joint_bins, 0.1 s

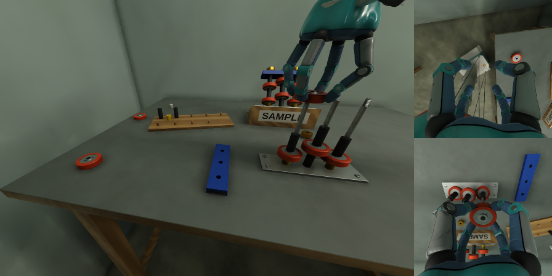R joints 124 74 -120 128 110 -62 44, 356 -262 164, 0 0 -100, 94 33 0, 42, tips 0 -27 123, 27 0 122, 0 28 122, -28 0 122. L joints 94 81 -75 122 -71 89 74, 371 289 218, -1 0 -100, 98 22 -1, 58, tips 0 35 123, 35 0 123, 0 -36 123, -35 0 124. Torso joints 447. Base. Head -15 30. Camera 164 -24 215, 84 -23 -50, -26 -97 0

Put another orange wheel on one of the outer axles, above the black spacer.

122 125 126 128 121 134 131 54 128 128 128 128 128 128 128 128 128 128 128 128 124 118 126 123 122 125 124 117 128 128 128 128 128 128 128 128 128 128 128 128 128 128 128 128 128 128
